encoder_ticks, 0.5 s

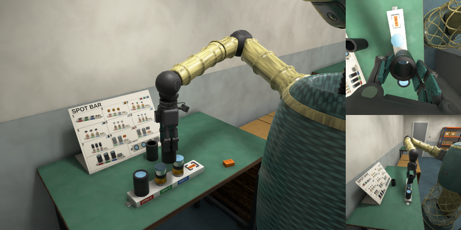R joints 113 41 74 128 -76 -79 -143, 551 -75 1008, 0 0 -100, -71 70 0, 56. Torso joints 617. Base. Camera 111 634 1496, 47 -78 -41, -86 -51 0
3337,2520,2889,3500,1178,1144,422,56,617,0,0,2048

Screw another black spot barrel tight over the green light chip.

3329,2475,2881,3459,1175,1149,422,50,618,0,0,2048
